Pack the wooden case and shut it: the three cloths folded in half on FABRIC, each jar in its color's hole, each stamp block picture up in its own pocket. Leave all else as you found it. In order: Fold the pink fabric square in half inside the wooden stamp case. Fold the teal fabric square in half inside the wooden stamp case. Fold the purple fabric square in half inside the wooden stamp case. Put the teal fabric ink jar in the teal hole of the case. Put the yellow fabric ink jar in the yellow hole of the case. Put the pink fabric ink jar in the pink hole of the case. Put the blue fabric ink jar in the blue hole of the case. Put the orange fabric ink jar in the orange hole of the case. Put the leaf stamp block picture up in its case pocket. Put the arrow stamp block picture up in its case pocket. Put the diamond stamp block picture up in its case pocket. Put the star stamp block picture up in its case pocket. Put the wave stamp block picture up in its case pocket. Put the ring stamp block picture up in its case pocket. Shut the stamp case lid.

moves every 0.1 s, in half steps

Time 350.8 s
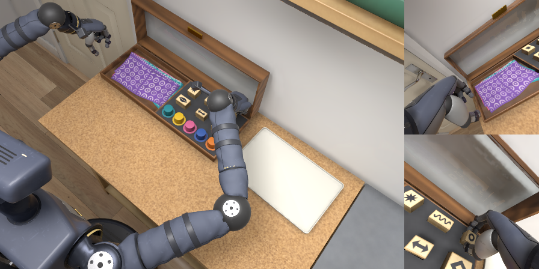C560 R531752419500600500563500578023t515528624i524566625m506566625r490543556l478542551e524713319 L419726467507600494436500423019t515477624i515430626m506457574r490459566l479461560e329708429

R500504500
R499504498
R499504498
R500506500
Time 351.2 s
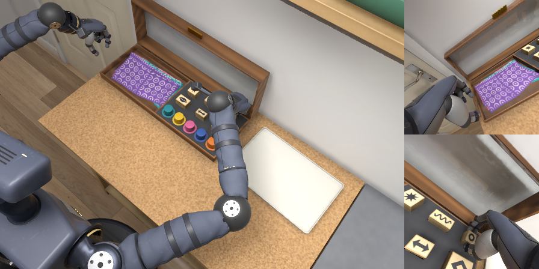C560 R531753419500600500563500578023t515528624i524566625m506566625r490543556l478542551e524713319 L419726467507600494436500423019t515477624i515430626m506457574r490459566l479461560e329708429

R500506500
R500506500
R500504500500498500500
hold
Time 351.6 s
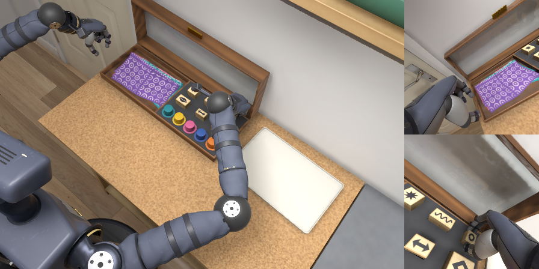C560 R531754419500600500563500578023t515528624i524566625m506566625r490543556l478542551e524714319 L419726467507600494436500423019t515477624i515430626m506457574r490459566l479461560e329708429

R500500500500500500500
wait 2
Rt501509498i499496499m500496499
Rt501500500i500499500m500499500
Rt500498500i500502500m500501500
